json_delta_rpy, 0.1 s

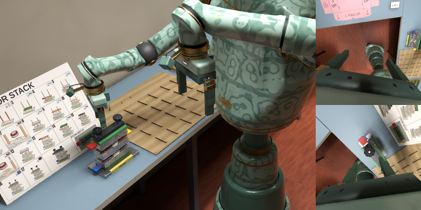R 534 -229 228, -1 -1 -100, -11 -99 1, 60. L 427 254 526, 0 0 -100, 0 -100 0, 110. Base. Camera 880 987 1068, -36 -76 -54, -88 47 -8

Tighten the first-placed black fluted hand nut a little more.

{"right": {"position": {"x": -19.9, "y": 13.9, "z": 3.9}, "rotation": {"roll": -0.3, "pitch": 0.4, "yaw": 4.5}, "grip": 0.60}}
